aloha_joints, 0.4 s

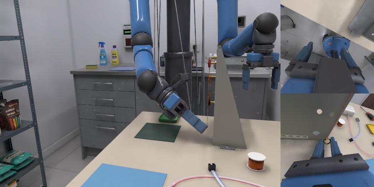R joints -6 21 54 59 -49 68, 643 -7 48, 46 70 -54, 87 -24 43, 24. L joints 6 0 114 0 -114 -6, 422 250 120, 0 0 -100, 0 -100 0, 94. Torso joints 808. Base. Camera 1269 -138 308, -97 -7 -24, -6 100 -4
[0.101, 0.002, 1.984, 0.000, -1.987, -0.101, 1.00, -0.113, 0.371, 0.940, 1.032, -0.852, 1.195, 0.26, 0.808, 0.000, 0.000, 0.000]

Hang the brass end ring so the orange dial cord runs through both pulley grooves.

[0.101, 0.002, 1.984, 0.000, -1.987, -0.101, 1.00, -0.112, 0.369, 0.943, 1.031, -0.853, 1.196, 0.49, 0.808, 0.000, 0.000, 0.000]
